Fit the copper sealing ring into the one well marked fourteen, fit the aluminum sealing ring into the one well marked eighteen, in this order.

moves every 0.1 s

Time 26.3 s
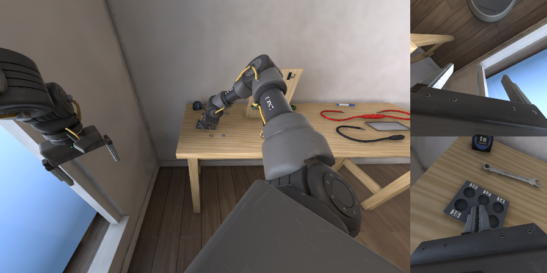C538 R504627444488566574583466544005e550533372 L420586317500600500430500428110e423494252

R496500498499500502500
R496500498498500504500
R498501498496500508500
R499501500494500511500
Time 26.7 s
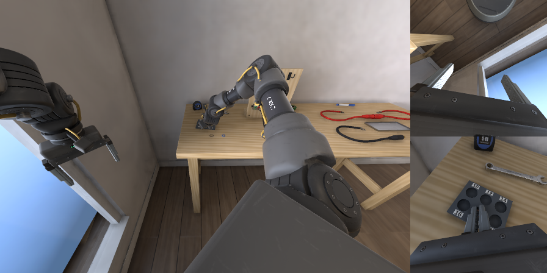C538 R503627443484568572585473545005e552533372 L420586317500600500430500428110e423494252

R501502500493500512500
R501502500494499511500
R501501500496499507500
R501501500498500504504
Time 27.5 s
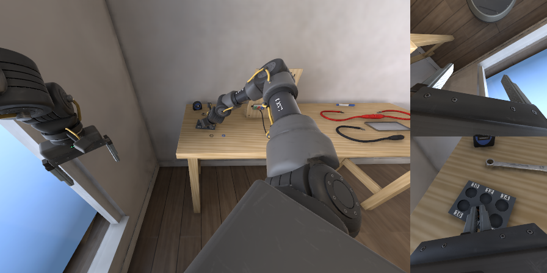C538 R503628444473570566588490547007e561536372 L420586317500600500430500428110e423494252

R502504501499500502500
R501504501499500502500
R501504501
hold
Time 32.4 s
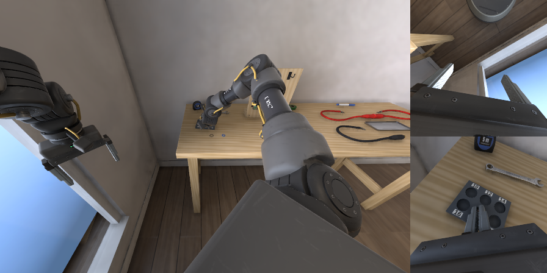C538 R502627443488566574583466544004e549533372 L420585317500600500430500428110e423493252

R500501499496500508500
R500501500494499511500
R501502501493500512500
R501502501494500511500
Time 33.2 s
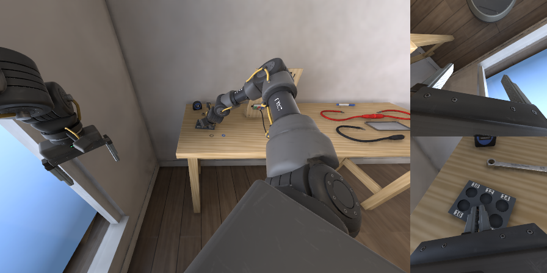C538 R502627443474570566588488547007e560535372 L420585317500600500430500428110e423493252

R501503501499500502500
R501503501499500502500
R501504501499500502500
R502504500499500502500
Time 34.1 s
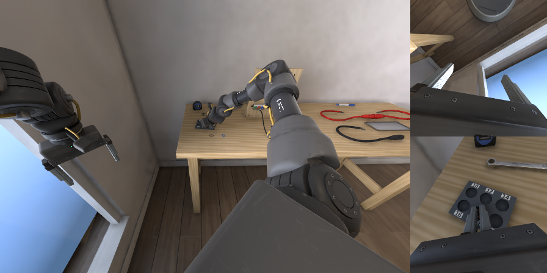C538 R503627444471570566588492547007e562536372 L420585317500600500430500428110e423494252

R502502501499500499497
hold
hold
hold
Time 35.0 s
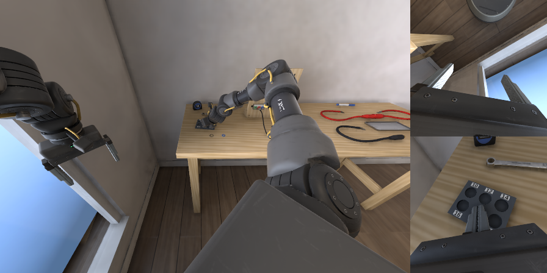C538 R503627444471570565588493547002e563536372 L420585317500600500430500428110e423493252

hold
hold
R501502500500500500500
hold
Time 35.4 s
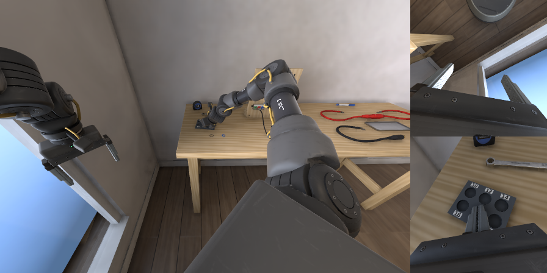C538 R503627444471570565588493547002e562536372 L420585317500600500430500428110e423494252

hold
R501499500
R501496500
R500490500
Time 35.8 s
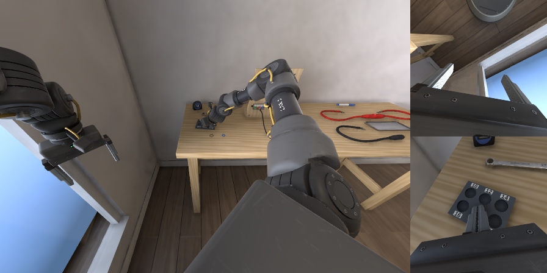C538 R503627443471571565588493547002e563536371 L420585317500600500430500428110e423493252

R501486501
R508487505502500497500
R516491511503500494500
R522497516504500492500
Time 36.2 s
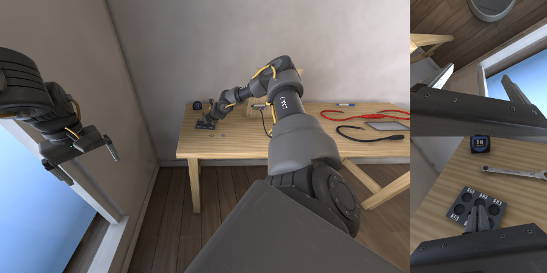C538 R507622446475570567588487547003e564533371 L420585317500600500430500428110e423493252

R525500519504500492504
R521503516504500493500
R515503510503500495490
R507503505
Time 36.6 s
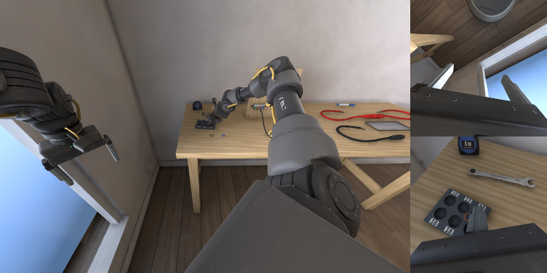C538 R515623452480569570586478546000e564534371 L420585317500600500430500428110e423493252

hold
hold
hold
R498498498499500502510
R496497497498500504509
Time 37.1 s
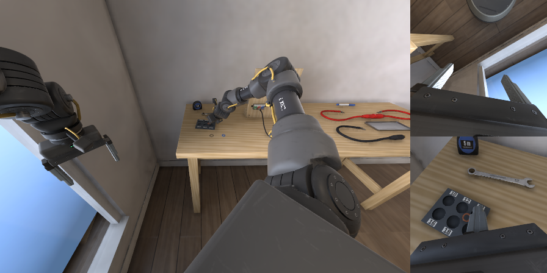C538 R515624452480569570586478546000e564534371 L420585317500600500430500428110e423493252

R494496495496500506500
R493497494496500507500
R493499495496500508500
R494501496497500507500
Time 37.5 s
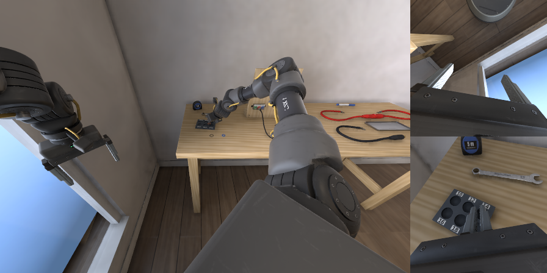C538 R512623450474570566588489547008e567534370 L420585317500600500430500428110e423493252

R496503497497500505500
R498505498498500503500
R499506499
R500507500500500501500
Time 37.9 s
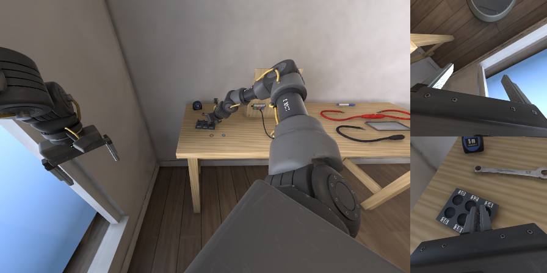C538 R511624449470571564588494547008e568536370 L420585317500600500430500428110e423493252

R500506500
R500505500
hold
hold
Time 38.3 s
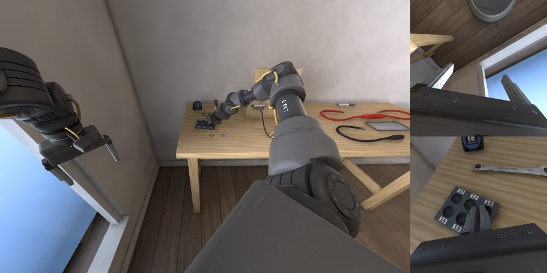C538 R511626449470570564588495547008e568537371 L420585317500600500430500428110e423494252

hold
R500501500500500500497
hold
hold
hold
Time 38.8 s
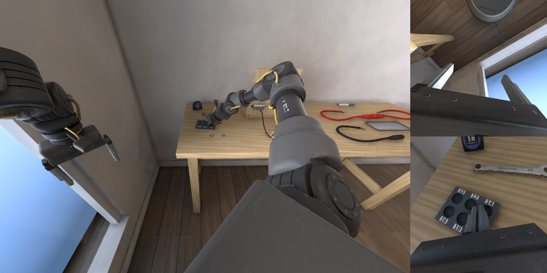C538 R511626449470570564588495547003e568537371 L420585317500600500430500428110e423493252

hold
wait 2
R500501500500500499496
hold
hold
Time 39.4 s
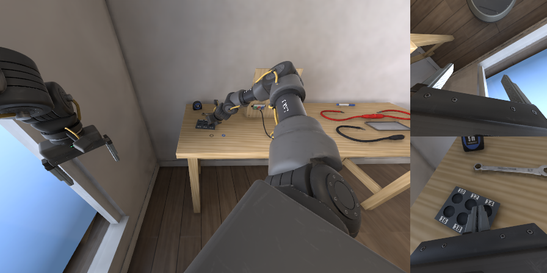C538 R511626449470570565588494547002e567537371 L420585317500600500430500428110e423494252

R500501500500500500508
hold
hold
R500499500
R500496500
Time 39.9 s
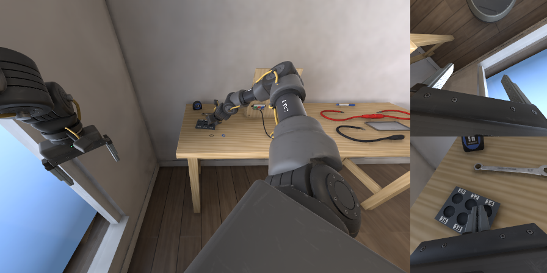C538 R511626449470570565588495547002e568537371 L420585317500600500430500428110e423493252

R500492500
R500489500
R502491501501500498500
R504495503502500496500
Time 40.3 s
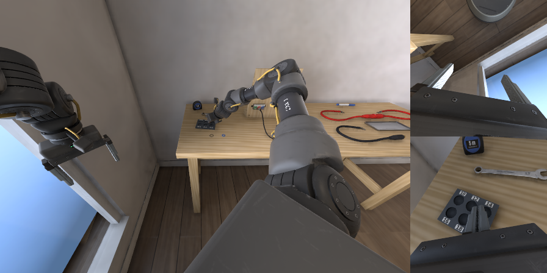C538 R511623449470570565588494547002e568535370 L420585317500600500430500428110e423493252

R506498505503500493500
R508499506504500492500
R508501505504500492500
R507502504504500494500
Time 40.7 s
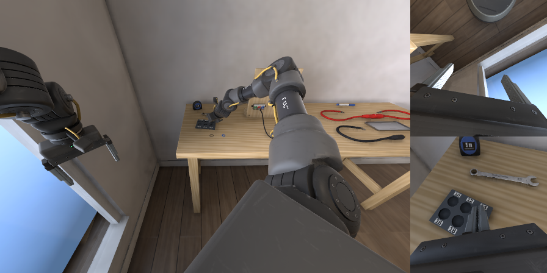C538 R514622451476570567587484547002e566534370 L420585317500600500430500428110e423493252

R505502503503501495500
R504502502502501497500
R502503501501500498500
R501504500
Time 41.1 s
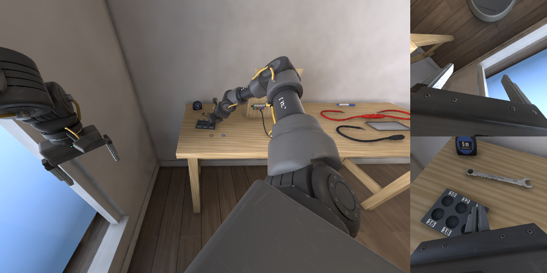C538 R516624452481569570586477545002e564534371 L420585317500600500430500428110e423493252

hold
hold
hold
R499502499
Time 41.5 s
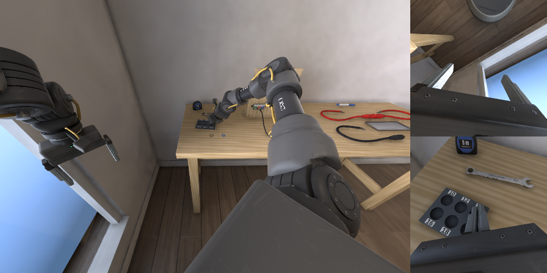C538 R516624452481569570586477546002e563534371 L420585317500600500430500428110e423493252

R499505499
R499506500
R500504500
R500502500
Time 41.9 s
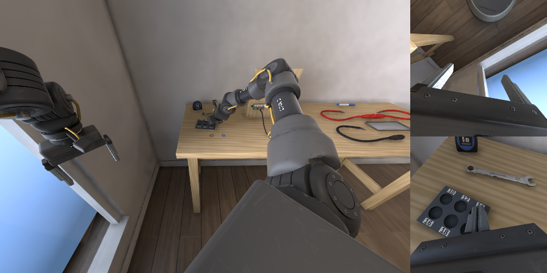C538 R516626452481569570586477546002e563535371 L420585317500600500430500428110e423493252

R500501499500500500510
R500500500500500500506
hold
R500500500
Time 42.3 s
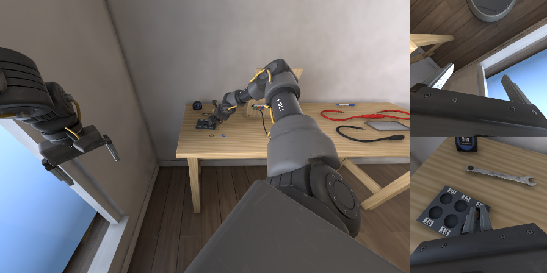C538 R516626452481569570586477546007e563536371 L420585317500600500430500428110e423493252

hold
hold
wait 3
R500494500
R500489498500500500505
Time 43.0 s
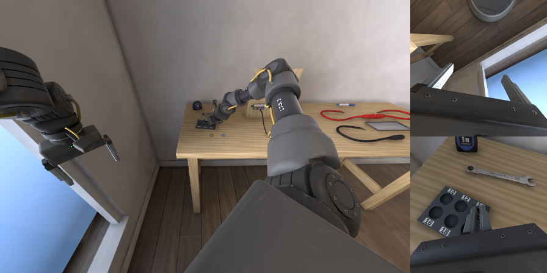C538 R516625452481569570586477546007e563535371 L420585317500600500430500428110e423493252

R501486489499500501500
R502487478499500502500
R504487466498500504500
R505486457497500505500
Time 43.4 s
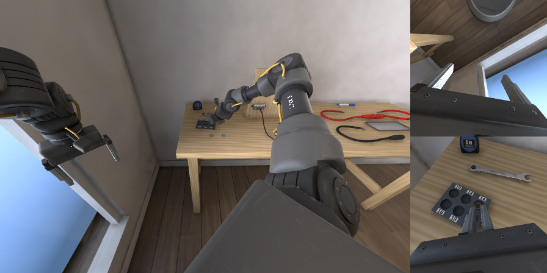C538 R516621445479569569587480546012e570531368 L420585317500600500430500428110e423494252

R505488452497500505500
R504491451497500505500e539503485
R504496452497500505500
R504499453497500505500
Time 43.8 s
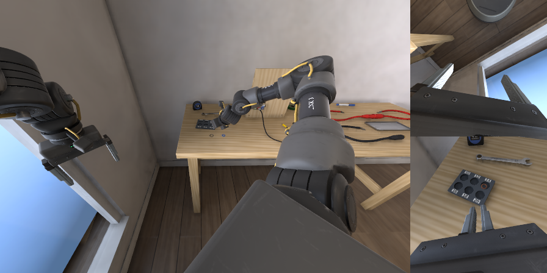C538 R518617424473570566588489547012e586532363 L420585317500600500430500428110e423494252

R504502457498500504500
R504504463498500503500
R503504473498500503500
R502503482
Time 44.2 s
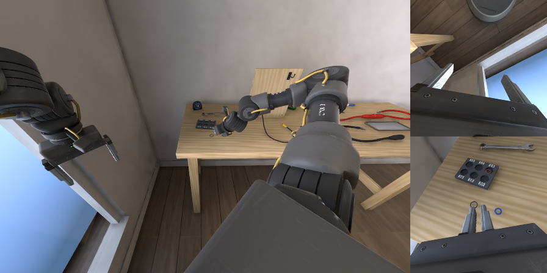C538 R520618412471570565588494547012e595537358 L420585317500600500430500428110e423494252

R501504491
R500505496
R500504499
R500503500
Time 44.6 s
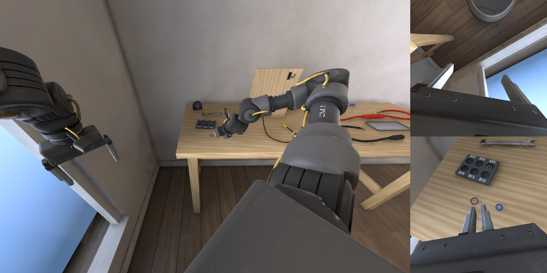C538 R520620409470570564588494547012e597539358 L420585317500600500430500428110e423494252

hold
hold
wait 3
R497502506
R493504512
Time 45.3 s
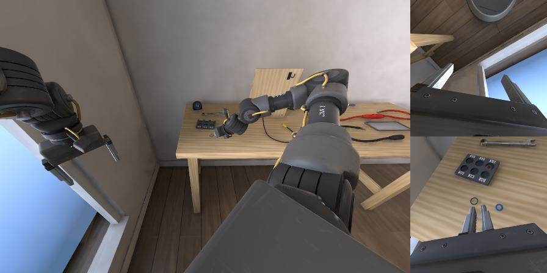C538 R520620410470570564588494547012e596539358 L420585317500600500430500428110e423494252

R490508518
R488510519
R489510518
R491507515
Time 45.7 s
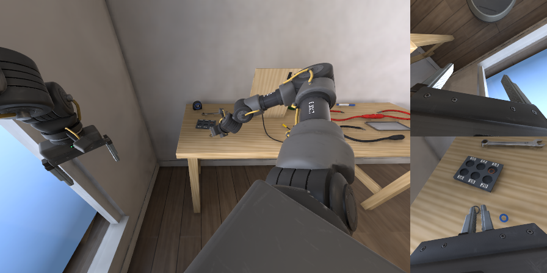C538 R516623416470571564588494547012e587536363 L420585317500600500430500428110e423493252

R495506509
R498507505
R499508502
R500508501
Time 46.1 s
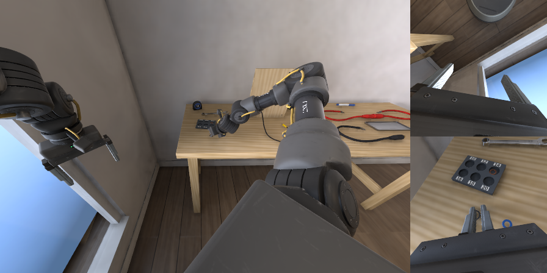C538 R514627420470571564588494547012e584537365 L420585317500600500430500428110e423493252

R500506500
R500504499
hold
R500501499
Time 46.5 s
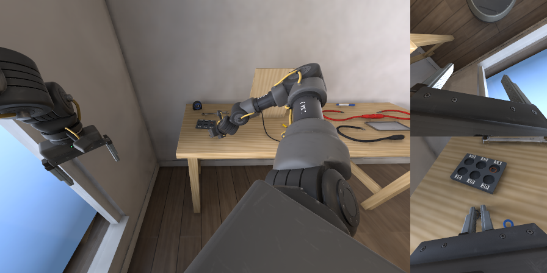C538 R514629420470570565588494547012e583537365 L420585317500600500430500428110e423494252

hold
hold
R500501499499500500497
hold
hold
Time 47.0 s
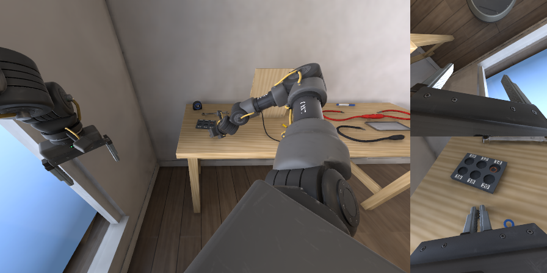C538 R514629420470571564588495547007e583537365 L420585317500600500430500428110e423494252

R501501500500500500497
hold
hold
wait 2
R500498500
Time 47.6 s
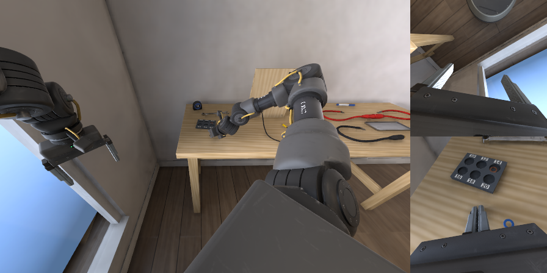C538 R514629420470570564588495547002e584538365 L420585317500600500430500428110e423494252

R500495500
R499488500
R499482501
R496483510501500498500
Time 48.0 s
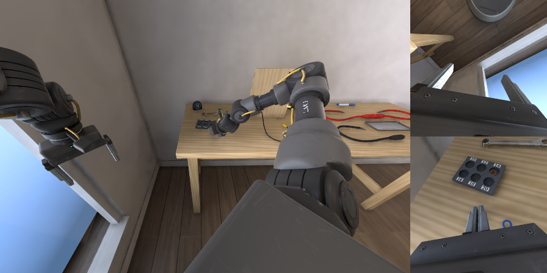C538 R514626420470571564588495547002e584536364 L420585317500600500430500428110e423493252

R493488522502500497500
R487493536503500495500
R484496544503500494500
R482499544503500494500
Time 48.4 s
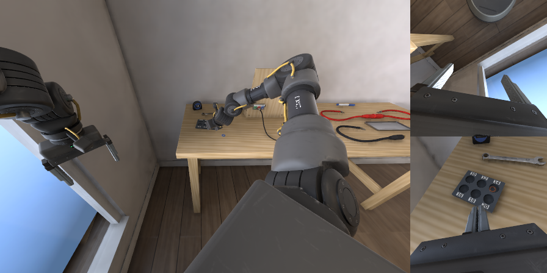C538 R510621432474570566588488547002e573531367 L420585317500600500430500428110e423493252

R485504537503500495500
R490506527502500496500
R494505519
R498504509501501499500
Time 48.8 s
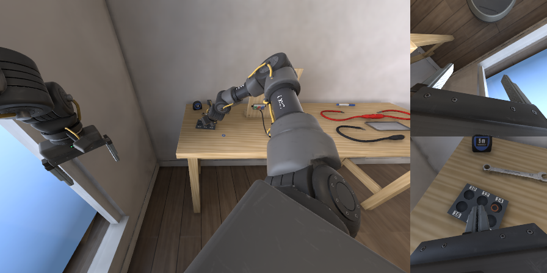C538 R505623443478570568587482547002e560532371 L420585317500600500430500428110e423493252

R500503503
hold
hold
hold
R500502500
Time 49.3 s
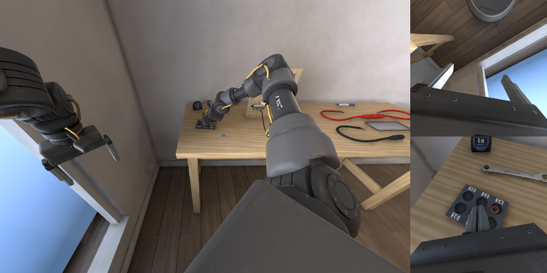C538 R505624445479569569587482546002e559532371 L420585317500600500430500428110e423493252

R499504500
R499505499
R500504499
R500503499
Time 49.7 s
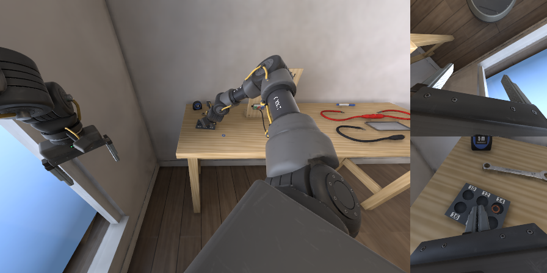C538 R505626445479569569587482546002e558533372 L420585317500600500430500428110e423494252

R500502500500500500506
R500500500
hold
hold
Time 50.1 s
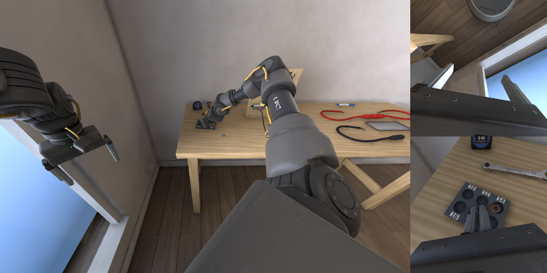C538 R505626445479569569587482546006e558533372 L420585317500600500430500428110e423493252

hold
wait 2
R500495500
R500489499
R501482495499499501500
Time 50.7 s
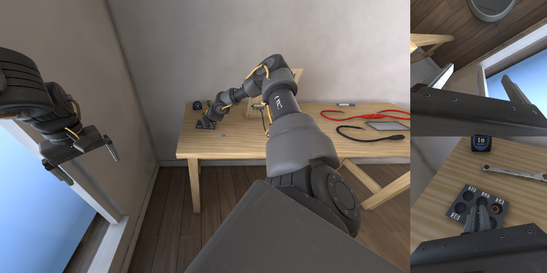C538 R505624445478569569587482546006e559532371 L420585317500600500430500428110e423493252

R503477489498500503540
R507472482498500504540
R508469477498500505540
R509470475498500505540
